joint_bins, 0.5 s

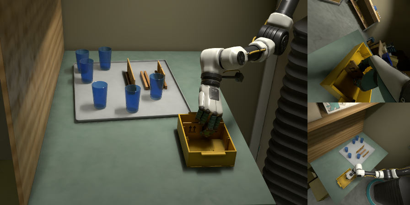R joints 34 -1 66 19 -64 -59, 632 -179 40, 24 -19 -95, 63 78 0, 16, tips 15 31 124, 24 62 125, 6 62 125, -10 40 63, -22 40 57. Torso joints 454. Base. Camera 1599 365 756, -69 -53 -50, -63 77 4

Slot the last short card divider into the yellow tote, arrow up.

124 128 166 112 102 158 59 128 125 128 128 130 128 128 130 128 128 128 129 129 128 130 128 128 128 128
